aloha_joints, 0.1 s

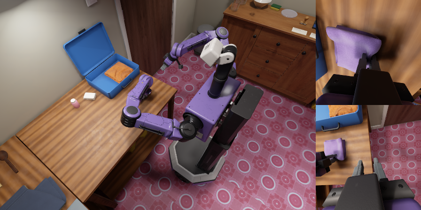R joints 118 54 80 125 -65 -92 96, 479 -138 165, 46 9 -88, 8 -99 -6, 31. L joints 110 31 65 105 -69 -79 6, 517 84 22, 26 0 -97, -97 0 -26, 15. Torso joints 606. Base. Camera -75 630 1085, 35 -43 -83, -80 -60 -3
[1.924, 0.535, 1.129, 1.837, -1.202, -1.387, 0.109, 0.16, 2.066, 0.935, 1.399, 2.177, -1.141, -1.609, 1.678, 0.33, 0.606, 0.000, 0.000, 0.000]

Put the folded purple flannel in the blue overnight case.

[1.915, 0.529, 1.128, 1.817, -1.205, -1.381, 0.095, 0.08, 2.065, 0.932, 1.399, 2.172, -1.140, -1.608, 1.676, 0.33, 0.605, 0.000, 0.000, 0.000]
